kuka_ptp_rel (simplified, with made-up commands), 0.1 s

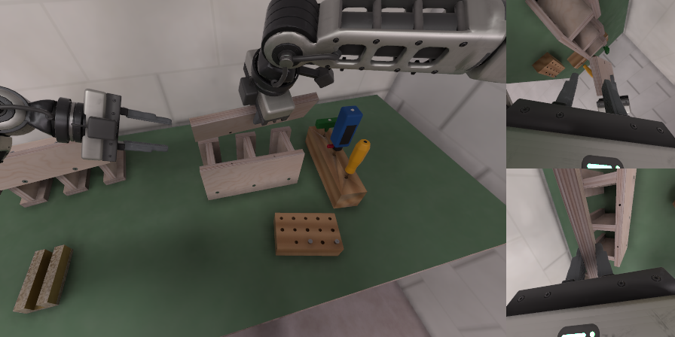R joints 97 23 -93 103 -110 74 154, 495 -4 264, 46 17 -87, -81 -30 -50, 18. L joints 17 55 -11 115 -78 63 78, 437 179 256, 32 -82 -47, 61 -20 76, 42. Torso joints 466. Base. Head 0 50. Camera 117 1 534, 64 1 -77, 1 -100 0

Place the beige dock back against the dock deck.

R: PTP_REL {A1 -0.03, A2 0.01, A3 -0.03, A4 0.04, A5 -0.06, A6 -0.02, A7 0.05}
R: GRIP(0.2)
L: PTP_REL {A1 -1.50, A2 -0.82, A3 0.93, A4 1.08, A5 -0.59, A6 -1.66, A7 4.06}
